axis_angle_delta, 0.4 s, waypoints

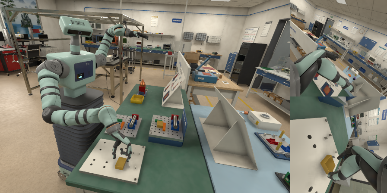R 641 -419 51, 8 -50 -86, 99 15 0, 31, tips 13 9 105, 13 70 106, 6 36 63. L 446 271 534, 88 -37 -28, -39 -92 0, 81, tips 13 10 103, 18 -89 104, 3 -89 105. Base. Camera 858 -808 548, -29 87 -41, 94 34 7

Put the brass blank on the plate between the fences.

right position: 0.1 0.0 -2.0; gripper: 2.2; thumb: 0.0 0.6 0.0; index: 0.0 -0.7 0.0; middle: 0.0 0.0 0.0
left position: 0.0 0.0 0.0
base: 0.0 0.0 0.0
